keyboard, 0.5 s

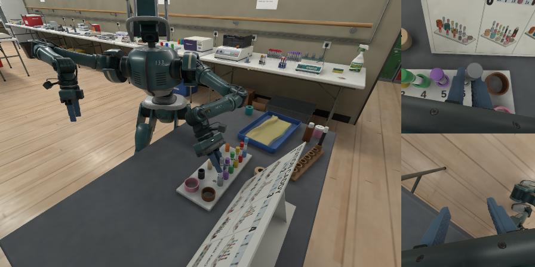R -539 420 772, -1 98 -18, -25 17 95, 60. L 80 501 542, 45 77 -46, -72 1 -69, 12. Base. Camera 1333, 1 55 84, 100 -1 0

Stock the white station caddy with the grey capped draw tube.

L> f17 x2
